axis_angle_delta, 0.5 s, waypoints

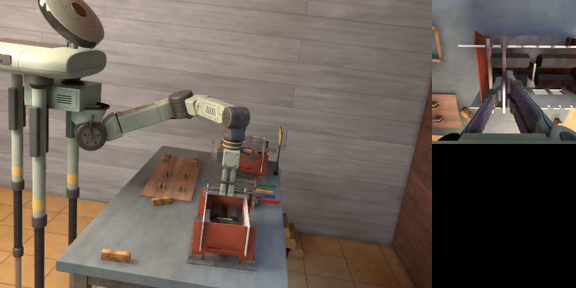R 761 -162 146, 0 0 -100, 9 -100 0, 5. Base. Camera 815 -1494 659, -8 96 -26, 99 11 11

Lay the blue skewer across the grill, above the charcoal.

position: 0.0 0.0 0.4; rotation: 0.61 0.58 0.55 0.1; gripper: 2.0
base: 0.0 0.0 0.0
